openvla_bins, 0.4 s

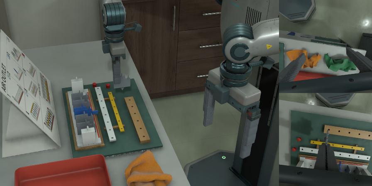R -84 -50 1541, 1 82 57, 24 55 -80, 2. L 215 107 1038, 0 82 57, 52 49 -70, 128. Base. Camera 958, 0 -82 -57

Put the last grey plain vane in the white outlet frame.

58 135 139 128 128 128 1 128 128 128 128 128 128 255 128 128 128
